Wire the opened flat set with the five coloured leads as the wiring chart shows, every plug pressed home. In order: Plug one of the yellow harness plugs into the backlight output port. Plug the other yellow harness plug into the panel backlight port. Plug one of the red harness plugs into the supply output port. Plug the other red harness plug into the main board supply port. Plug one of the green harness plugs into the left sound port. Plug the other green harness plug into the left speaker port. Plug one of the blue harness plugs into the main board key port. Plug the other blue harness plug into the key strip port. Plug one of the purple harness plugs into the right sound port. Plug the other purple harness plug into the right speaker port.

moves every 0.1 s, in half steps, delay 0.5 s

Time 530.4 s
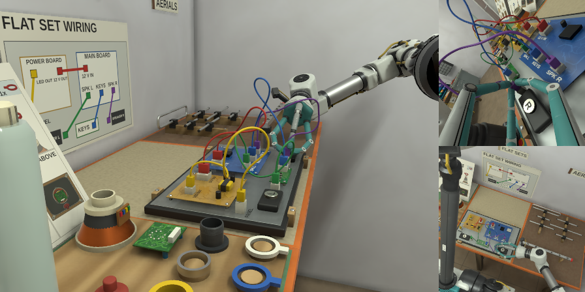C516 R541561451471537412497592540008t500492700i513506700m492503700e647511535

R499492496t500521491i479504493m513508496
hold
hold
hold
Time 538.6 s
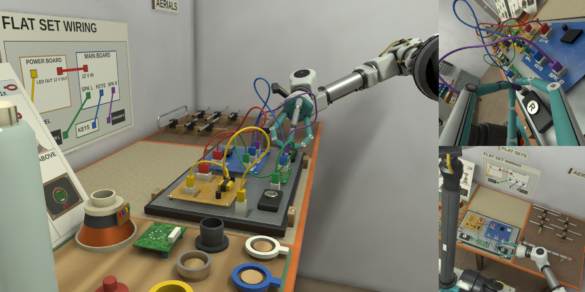C516 R541558451471538412497592540007t500493699i514506700m494504700e648510535

hold
hold
hold
hold
R501498494
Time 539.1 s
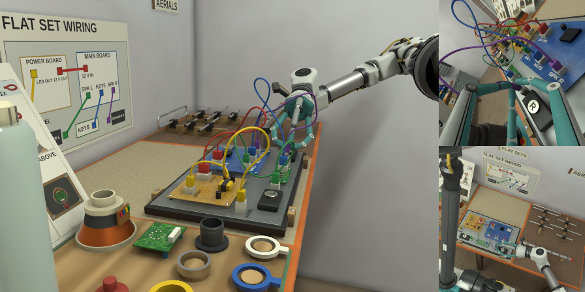C516 R541558451470539413499591541007t500493699i514506700m494504700e648509535

R502500492
R502502492
R502504492
R501504494
R501504494t500500501i495501499m501499499
Ri491501499
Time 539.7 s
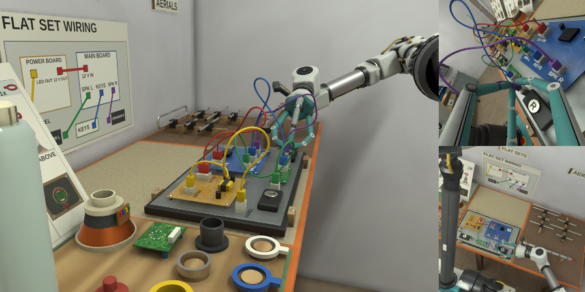C516 R541558451470540414501591542007t500493699i514506700m494504700e649509535

R501502496t500502500i487502497m503499498
Rt500504498i482501495m505500498
Rt500506497i478501493m506501498
Rt500506497i475501492m508501498
